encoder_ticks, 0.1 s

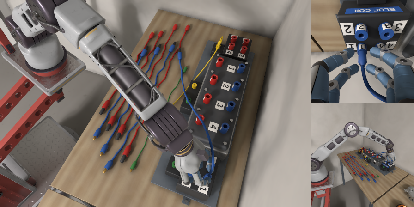R joints 95 46 70 18 38 -124, 282 -802 141, 15 -47 -87, 95 30 1, 27, tips 18 -21 147, 18 22 147, -18 15 146, -18 -14 147. Torso joints 361. Base. Camera 30 -827 852, 41 34 -85, 64 -77 1
3125,2569,2847,2254,2479,641,27,18,-21,147,18,22,147,-18,15,146,-18,-14,147,361,0,0,2048

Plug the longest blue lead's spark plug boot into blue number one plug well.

3128,2554,2874,2261,2469,630,24,18,-20,147,18,20,147,-18,21,147,-18,-20,147,361,0,0,2048
